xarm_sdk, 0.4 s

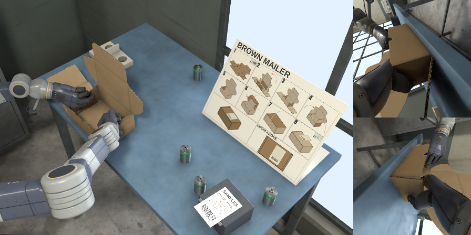R 620 -102 843, 69 1 -73, -2 100 1, 3, tips 18 44 122, 22 62 123, 7 62 123, -10 45 56, -22 42 51. L 626 98 856, 92 3 -39, -3 100 0, 0, tips 14 -41 123, 22 -52 124, 6 -51 126, -10 -43 56, -22 -41 51. Base. Camera 186 -862 1864, 45 49 -75, 74 -67 0
right.set_servo_cartesian([619.5, -101.5, 843.4, 179.6, 43.4, -179.4])
right.set_gripper_position(29)
right.move_thumb(17.7, 43.6, 121.9)
right.move_index(22.0, 62.0, 122.7)
right.move_middle(7.0, 61.8, 123.3)
right.move_ring(-9.9, 44.5, 56.5)
right.move_little(-22.0, 42.0, 51.2)
left.set_servo_cartesian([625.7, 97.9, 856.2, 179.9, 66.8, -178.3])
left.set_gripper_position(0)
left.move_thumb(14.0, -40.5, 122.6)
left.move_index(22.4, -52.3, 124.3)
left.move_middle(6.4, -51.4, 125.8)
left.move_ring(-10.0, -43.1, 55.8)
left.move_little(-21.7, -41.4, 51.1)
base.move(0.0, 0.0, 0.0)

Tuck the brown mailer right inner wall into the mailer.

right.set_servo_cartesian([621.4, -100.6, 829.2, 179.9, 39.4, -178.4])
right.set_gripper_position(0)
right.move_thumb(20.8, 75.9, 102.0)
right.move_index(21.1, 53.6, 120.0)
right.move_middle(5.5, 47.3, 116.7)
right.move_ring(-10.6, 42.7, 56.4)
right.move_little(-21.7, 42.0, 51.3)
left.set_servo_cartesian([621.8, 98.6, 859.3, 178.0, 51.1, -179.5])
left.set_gripper_position(16)
left.move_thumb(14.2, -37.3, 122.4)
left.move_index(23.1, -55.5, 124.5)
left.move_middle(6.5, -55.1, 125.9)
left.move_ring(-10.1, -43.4, 55.5)
left.move_little(-21.0, -40.6, 51.8)
base.move(0.0, 0.1, 0.0)
